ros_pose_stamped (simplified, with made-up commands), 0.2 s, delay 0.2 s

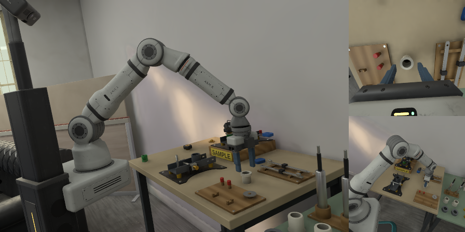R 345 -530 65, 0 0 -100, 92 -40 0, 58. Base. Camera -552 -961 417, 77 63 -13, 61 -78 -14
pose: {position: {x: 0.3447, y: -0.5299, z: 0.0648}, orientation: {x: 0.835, y: 0.550, z: 0.000, w: 0.001}}
gripper: {position: 0.0577}
base: {forward: 0.0000, left: 0.0000, turn_left: 0.000}

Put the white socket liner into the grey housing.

pose: {position: {x: 0.3455, y: -0.5290, z: 0.0448}, orientation: {x: 0.835, y: 0.550, z: 0.000, w: 0.001}}
